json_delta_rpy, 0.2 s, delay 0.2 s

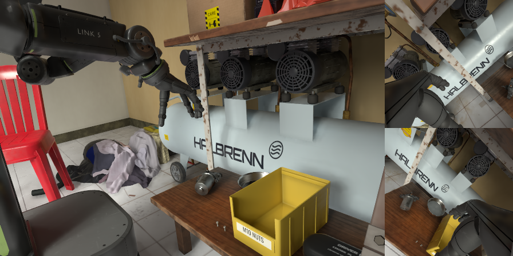R 308 -343 588, 0 0 -100, 100 0 0, 81, tips 13 -10 103, 18 89 104, 3 90 105, -11 90 102, -24 88 86. L 438 1 655, 0 0 -100, -100 0 0, 81, tips 13 11 103, 20 -89 104, 5 -90 105, -9 -33 56, -18 -33 50. Camera -37 -863 727, 57 78 -26, 78 -61 -11

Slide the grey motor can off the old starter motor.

{"right": {"position": {"x": -0.2, "y": 0.0, "z": -16.8}}, "left": {"position": {"x": 0.0, "y": 0.2, "z": -16.6}}}
